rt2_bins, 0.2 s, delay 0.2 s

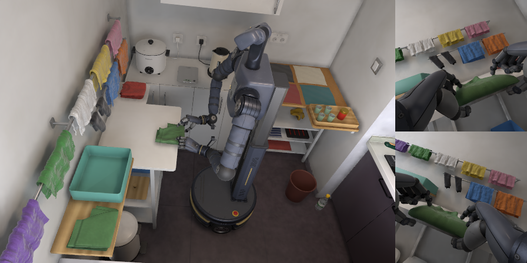R 383 -55 14, 71 42 -56, 61 1 79, 33, tips 15 13 124, 15 79 125, 6 44 74, -10 41 66, -21 39 60. L 381 63 14, 73 -39 -56, -62 -1 -79, 33, tips 15 -14 124, 15 -80 126, 6 -44 74, -10 -40 66, -22 -39 60. Base. Camera 343 1236 1370, -4 -69 -73, -99 -5 9

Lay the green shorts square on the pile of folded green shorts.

0 128 128 128 128 128 128 191 128 130 128 128 125 128 128 128 128 128 128 128 128 128 128 128 128 128 128 128 128 192 128 125 128 128 131 128 128 128 128 128 128 128 128 128 128 128 128 128
